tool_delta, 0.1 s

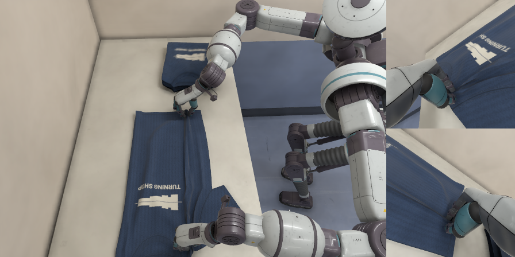R -32 1027 875, -2 100 0, -100 -2 -4, 8, tips 21 38 154, 30 65 155, 6 68 154. L -7 1027 284, -1 100 0, 100 1 4, 6, tips 22 -40 154, 29 -65 155, 6 -69 155. Base. Camera 1049, 0 79 61, 100 0 0

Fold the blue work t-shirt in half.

R500504504500500500492t501507499i500495499m500495500 L499496505500500500494t500493500i500504499m500505500
